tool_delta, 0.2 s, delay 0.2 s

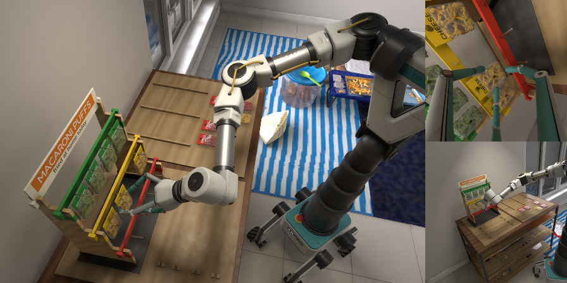R -212 813 396, -75 64 14, 15 38 -91, 58, tips 0 -36 200, 28 16 199, -32 19 200. Base. Camera 1020, 3 79 62, 100 -4 0

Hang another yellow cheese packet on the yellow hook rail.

R501500501500500500498t500502499i500500500m501500500 B500500500
